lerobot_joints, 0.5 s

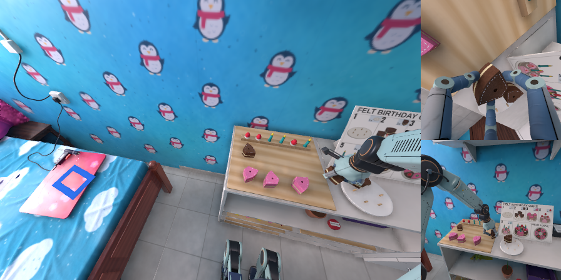R joints 25 10 118 -2 21 45, 427 -225 85, 29 -23 -93, 35 -88 32, 46, tips 0 -31 146, 27 15 146, -27 16 146. Torso joints 149. Base. Camera 58 226 615, 63 14 -77, 21 -98 0
{"j1.pos": 24.8, "j2.pos": 10.4, "j3.pos": 117.6, "j4.pos": -2.0, "j5.pos": 20.8, "j6.pos": 44.8, "grip.pos": 33, "thumb_x.pos": 0.0, "thumb_y.pos": -30.9, "thumb_z.pos": 146.2, "index_x.pos": 27.0, "index_y.pos": 15.5, "index_z.pos": 146.4, "middle_x.pos": -27.3, "middle_y.pos": 15.6, "middle_z.pos": 146.2, "t1.pos": 149.1, "forward.pos": 0.0, "left.pos": 0.0, "turn_left.pos": 0.0}

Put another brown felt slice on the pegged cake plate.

{"j1.pos": 41.4, "j2.pos": 10.7, "j3.pos": 120.7, "j4.pos": 41.8, "j5.pos": 24.5, "j6.pos": -31.3, "grip.pos": 22, "thumb_x.pos": 0.0, "thumb_y.pos": -27.8, "thumb_z.pos": 145.3, "index_x.pos": 23.3, "index_y.pos": 13.3, "index_z.pos": 145.3, "middle_x.pos": -23.5, "middle_y.pos": 13.4, "middle_z.pos": 145.1, "t1.pos": 149.1, "forward.pos": 0.0, "left.pos": 0.2, "turn_left.pos": 0.0}
